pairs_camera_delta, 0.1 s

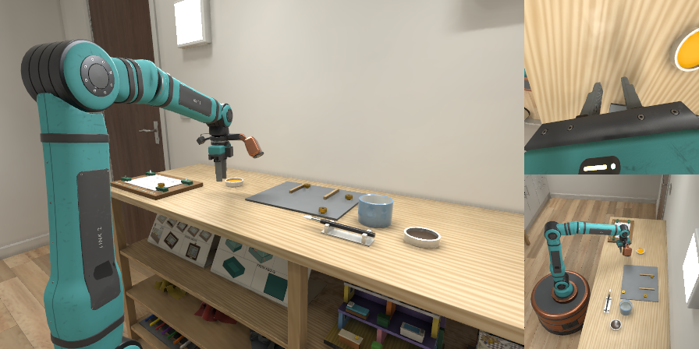R -150 9 1101, 2 97 23, 23 -23 95, 34. Base. Camera 1180, -2 -97 -23

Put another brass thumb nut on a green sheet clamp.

position x=+50 y=+1 z=-9 rotation rx=-0.4 ry=-11.9 rz=-3.2 | base forward=+0 left=+0 turn_left=+0.0
